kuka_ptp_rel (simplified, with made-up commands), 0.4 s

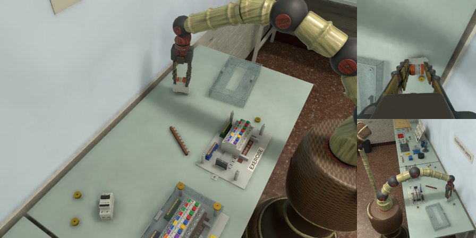R joints 13 40 19 59 0 61 -111, 767 -164 87, 1 0 -100, 99 15 1, 43. Torso joints 245. Base. Camera 421 829 975, 23 -63 -74, -94 -34 0

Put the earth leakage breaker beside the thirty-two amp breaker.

PTP_REL {A1 -0.95, A2 -5.90, A3 -2.19, A4 1.85, A5 -0.03, A6 6.60, A7 1.49}
GRIP(33.0)
